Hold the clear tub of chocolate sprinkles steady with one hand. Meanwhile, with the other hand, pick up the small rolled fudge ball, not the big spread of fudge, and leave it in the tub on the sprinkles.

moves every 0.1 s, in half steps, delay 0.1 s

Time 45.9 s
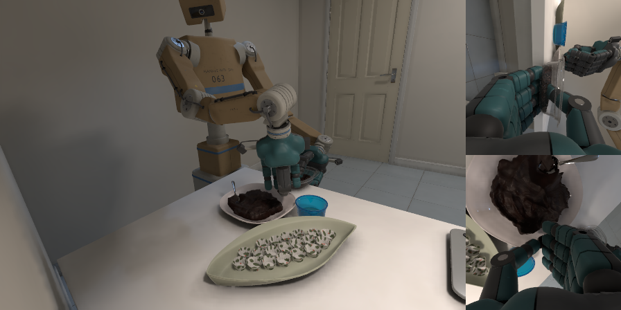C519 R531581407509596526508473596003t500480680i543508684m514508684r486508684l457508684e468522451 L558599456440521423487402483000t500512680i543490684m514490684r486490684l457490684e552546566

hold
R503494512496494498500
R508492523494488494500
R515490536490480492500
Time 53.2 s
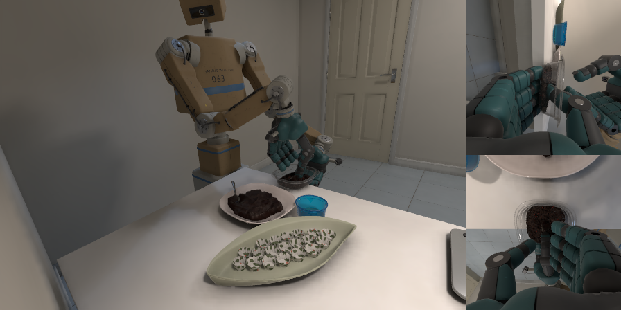C519 R550578447521597513432505573030t500471681i543527683m514526683r486526683l457527683e473546482 L558599456440521423487402483000t500512680i543489684m514489684r486489684l457489684e552546565

hold
hold
hold
hold
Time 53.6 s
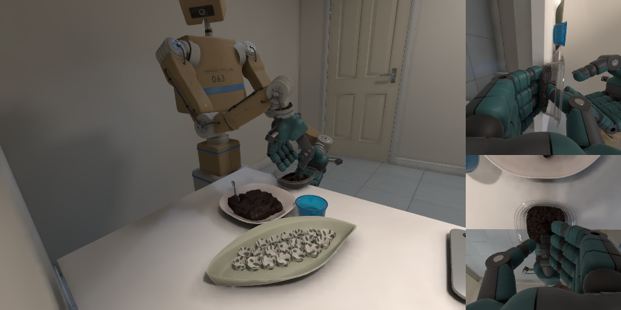C519 R550578447521597513432505573030t500471681i543526683m514526683r486526683l457526683e473546482 L558599456440521423487402483000t500512680i543489684m514489684r486489684l457489684e552546565

hold
hold
hold
hold
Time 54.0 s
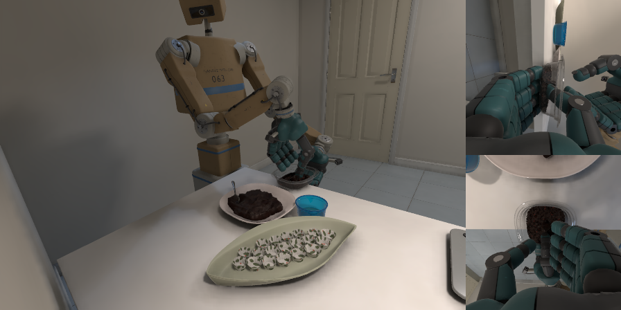C519 R550578447521597513432505573030t500471681i543526683m514526683r486526683l457526683e473546482 L558599456440521423487402483000t500512680i543489684m514489684r486489684l457489684e552546565

hold
hold
hold
hold
